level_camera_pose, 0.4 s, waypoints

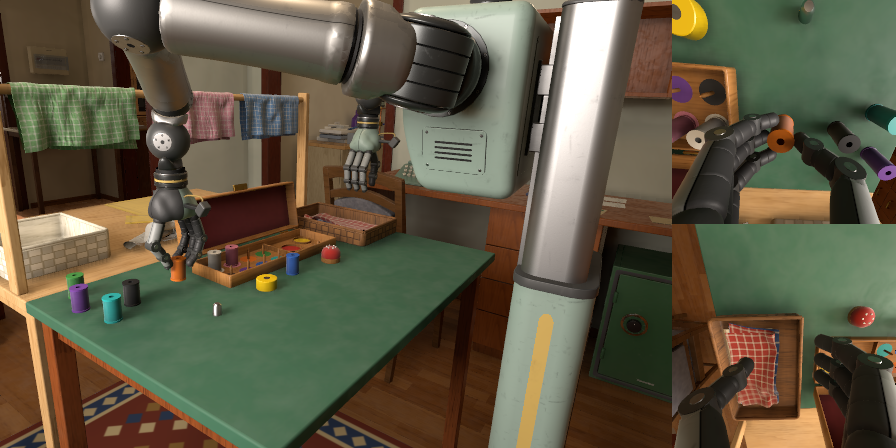R 88 218 1206, 1 100 -1, -52 -1 -85, 69, tips 0 -44 145, 23 43 146, 0 43 147, -23 43 146. L -304 320 836, 0 100 1, -59 1 -81, 24, tips 0 19 144, 23 -15 145, 0 -23 147, -23 -15 145. Base. Camera 389, 1 27 96, 100 -4 0
R522555551501600499448499415069t500500500i500500500m500500500r500500500 L424580459500600501441501419024t500500500i500500500m500500500r500500500 B500500500

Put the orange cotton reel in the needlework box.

R522554551500600499448499415070 L432570471501600503441503419010t500497499i500498501m500508498r500498501
